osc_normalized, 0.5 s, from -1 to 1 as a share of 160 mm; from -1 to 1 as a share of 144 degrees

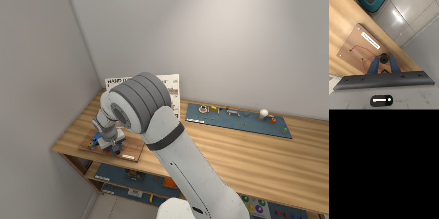R 327 496 47, 0 0 -100, -76 65 0, 30. Base. Camera 3 169 730, 69 16 -71, 23 -97 0

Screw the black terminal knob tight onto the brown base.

[0.001, -0.001, -0.002, 0.000, 0.000, 0.002, 0.97, 0.000, 0.000, 0.000]
